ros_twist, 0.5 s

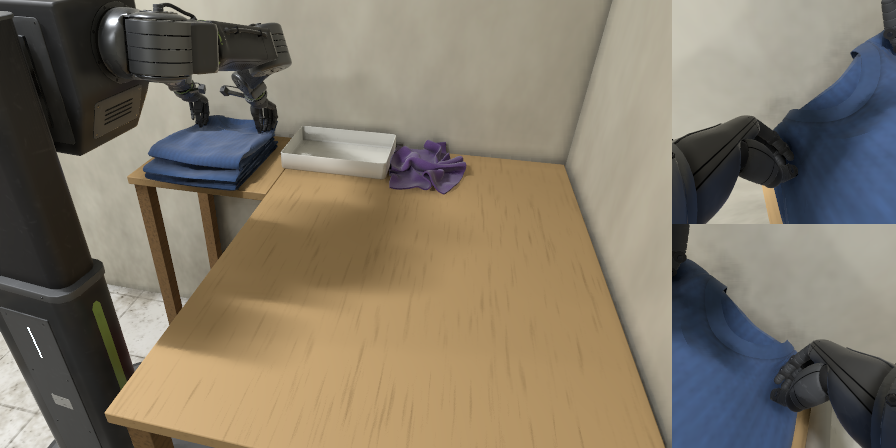R 664 -59 61, -6 0 -100, 99 9 -6, 5, tips 13 31 105, 17 49 105, 4 48 106, -11 49 102, -23 50 92. L 648 136 61, -7 -1 -100, -99 -8 7, 6, tips 13 -30 105, 18 -48 105, 3 -49 105, -10 -49 102, -23 -51 92. Base. Camera -588 -723 612, 80 27 -54, 32 -95 0

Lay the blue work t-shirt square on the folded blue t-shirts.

right_twist: {linear: {x: 0.001, y: 0.000, z: 0.010}, angular: {x: 0.00, y: 0.00, z: 0.00}}
right_gripper: {position: 0.012}
right_thumb: {thumb_x: 0.000, thumb_y: -0.004, thumb_z: 0.000}
right_index: {index_x: 0.000, index_y: 0.000, index_z: 0.000}
right_middle: {middle_x: 0.001, middle_y: 0.002, middle_z: -0.003}
right_ring: {ring_x: 0.000, ring_y: 0.004, ring_z: 0.000}
right_little: {little_x: 0.000, little_y: 0.003, little_z: 0.000}
left_twist: {linear: {x: -0.001, y: 0.000, z: 0.010}, angular: {x: 0.00, y: 0.00, z: 0.00}}
left_gripper: {position: 0.013}
left_thumb: {thumb_x: 0.000, thumb_y: 0.005, thumb_z: 0.001}
left_index: {index_x: 0.002, index_y: -0.004, index_z: 0.000}
left_middle: {middle_x: 0.002, middle_y: -0.003, middle_z: 0.000}
left_ring: {ring_x: 0.000, ring_y: -0.005, ring_z: 0.000}
left_little: {little_x: 0.000, little_y: -0.002, little_z: 0.000}
cmd_vel: {linear: {x: 0.000, y: 0.000}, angular: {z: 0.000}}
